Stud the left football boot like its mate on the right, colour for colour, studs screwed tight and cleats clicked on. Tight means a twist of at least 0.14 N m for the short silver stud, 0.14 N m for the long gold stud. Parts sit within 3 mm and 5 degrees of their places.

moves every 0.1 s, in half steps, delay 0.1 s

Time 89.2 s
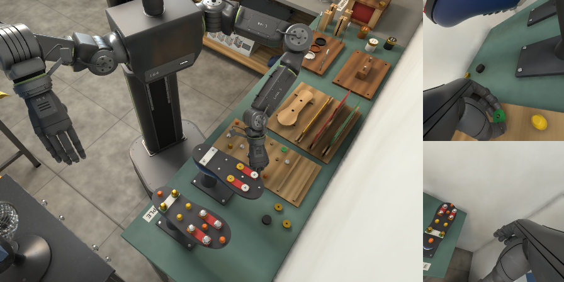C556 R429635339500600500553500415081t513490603i518589604m503590605r489590602l476588586e362620402 L542748383500600500479500598016t513477604i520447605m505449605r492466553l482467547e574666461

L498476501
L498450501499498498500
L498416501e502444509
L496390501500496500500
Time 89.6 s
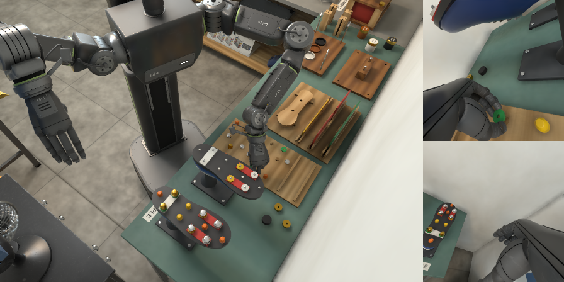C556 R429635339500600500553500415081t513490603i518589604m503590605r489590602l476588586e362620402 L542744383500600500479500598016t513477604i520448605m505449605r492466552l482467547e574664461

L493376501500486500500
L492370499500476500500
L489366499500472500500e487424503
L487362498502470499500e482420500
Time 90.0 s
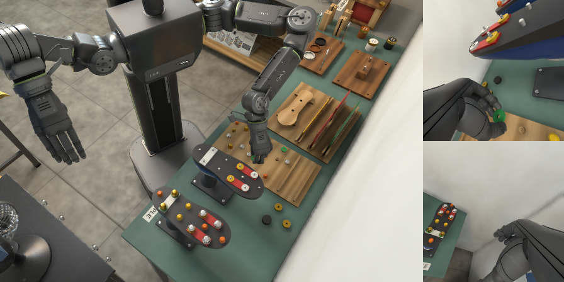C556 R429635339500600500553500415081t513490603i518589604m503590605r489590602l476588586e362620402 L541724383500600499470501596016t513477604i520448605m505449605r492466552l482467547e574653464

L480360496502470499500e474422491
L467366492501468502500e466424482
L437394483501470502500e449428454
L406428471500472500500e422420425
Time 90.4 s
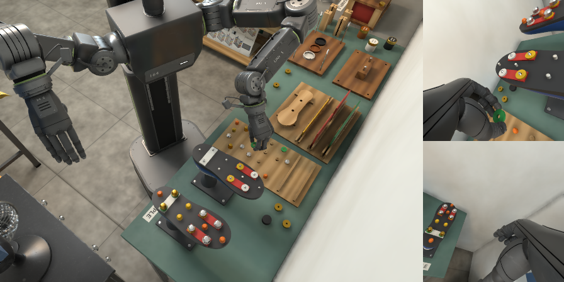C556 R429635339500600500553500415081t513490603i518589604m503590605r489590602l476588586e362620402 L537701382500600500454500589016t513477604i520448605m505449605r492466552l482467547e571640463

L382462462500474500500e393418404
L371486458500474500500e373424399
L371500458500472500500e365442402
L378506463499472498500e372470410
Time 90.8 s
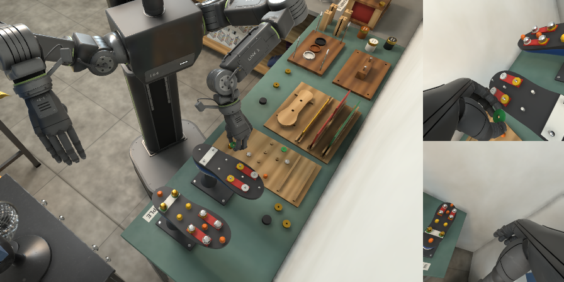C556 R429635339500600500553500415081t513490603i518589604m503590605r489590602l476588586e362620402 L518695375500600500441500581016t513477604i520448605m505449605r492466552l482467547e556627449

L396514468499478498500e393492426
L418522476500484500500e413502443
L444532485e439510457
L467538492e463516469
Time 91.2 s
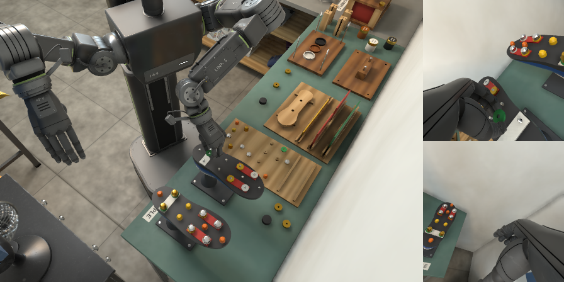C556 R429635339500600500553500415081t513490603i518589604m503590605r489590602l476588586e362620402 L501697369501600500431500572016t513477604i520448605m505449605r492466552l482467547e537623436

L483528499
L493516501
hold
hold
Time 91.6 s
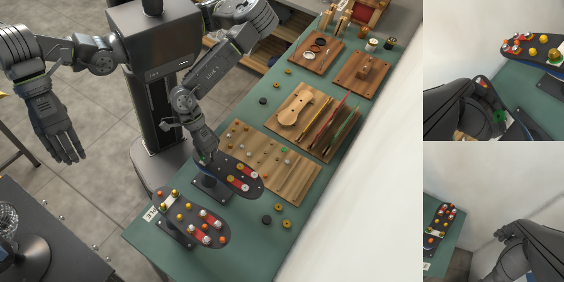C556 R429635339500600500553500415081t513490603i518589604m503590605r489590602l476588586e362620402 L498702368500600500430500572016t513477604i520448605m505449605r492466552l482467547e532625432

hold
L503502503
L504508505498500501500
L504512505
L501514504
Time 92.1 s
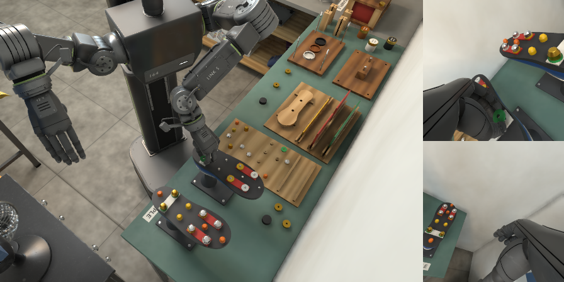C556 R429635339500600500553500415081t513490603i518589604m503590605r489590602l476588586e362620402 L498703368500600500430500572016t513477604i520448605m505449605r492466552l482467547e532625432

L500514503
L500512503m500501500e505516493
L500508503t500499500i500501500e506514495
Lt500501500i500499500m500499500e505510496
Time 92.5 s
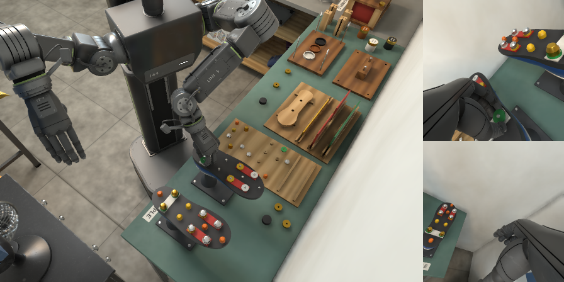C556 R429635339500600500553500415081t513490603i518589604m503590605r489590602l476588586e362620402 L498705368500600500430500572016t513477604i520448605m505449605r492466552l482467547e532627431

Lt500501500i500498500
Lt500502500i500497500m500497500
Lt500502500i500496500m500497500
Lt500504500i500494501m500493501r500500501
